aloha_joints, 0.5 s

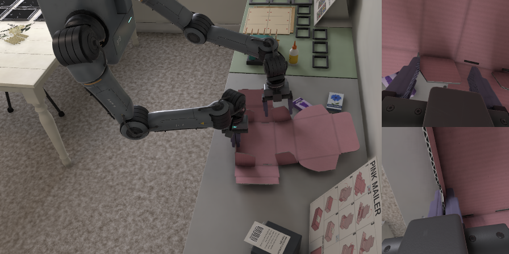R joints 10 -6 -11 83 -46 -95 -36, 457 -79 39, 2 0 -100, 100 6 2, 7. L joints 43 1 -23 45 -55 -68 -14, 613 82 61, 12 -8 -99, -99 -6 -11, 83. Torso joints 609. Base. Camera 561 -1127 1131, -18 71 -68, 98 16 -10
[0.745, 0.010, -0.400, 0.781, -0.962, -1.179, -0.251, 0.89, 0.183, -0.105, -0.190, 1.455, -0.806, -1.663, -0.622, 0.08, 0.609, 0.000, 0.000, 0.000]

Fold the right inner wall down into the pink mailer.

[0.730, -0.060, -0.176, 0.795, -1.249, -1.404, -0.099, 0.87, 0.182, -0.086, -0.208, 1.431, -0.800, -1.633, -0.613, 0.00, 0.607, 0.000, 0.000, 0.000]
